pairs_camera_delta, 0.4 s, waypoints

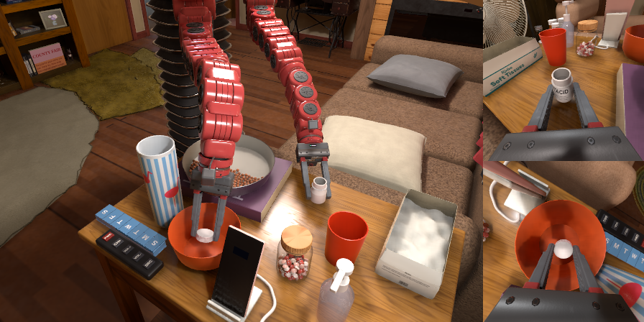R -77 152 698, -15 95 26, -98 -19 11, 37. L 189 81 808, 2 87 -49, -100 3 1, 37. Camera 581, -1 -80 -59

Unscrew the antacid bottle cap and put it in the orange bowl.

R: position x=-1 y=+17 z=+9 rotation rx=-0.4 ry=-0.1 rz=-0.1 grip=-11 | L: position x=-1 y=+13 z=+9 rotation rx=+0.4 ry=-0.5 rz=+0.7 grip=-11
